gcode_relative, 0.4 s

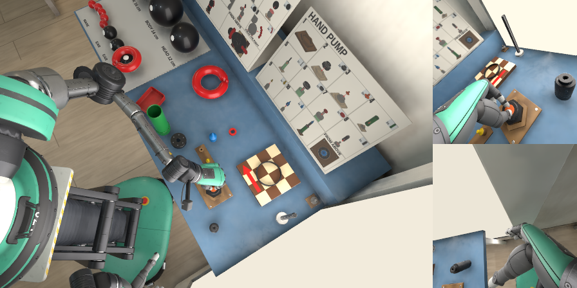R 321 -116 882, 52 55 -65, 21 -83 -52, 96, tips 15 -12 123, 21 106 124, 4 106 125, -13 107 122, -28 104 102. L 451 163 796, 1 -11 -99, -97 -24 1, 0, tips 15 -35 124, 16 -53 126, 6 -45 63, -11 -43 56, -22 -42 51. Camera 474 12 1759, -3 30 -95, 100 10 0

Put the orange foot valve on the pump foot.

T2 G91 G1 X0.0 Y0.0 Z0.0 A0.0 B0.0 C0.5 S3.4
T2 M100 (thumb) -1.3 9.2 1.9
T2 M100 (index) -1.6 -9.2 2.1
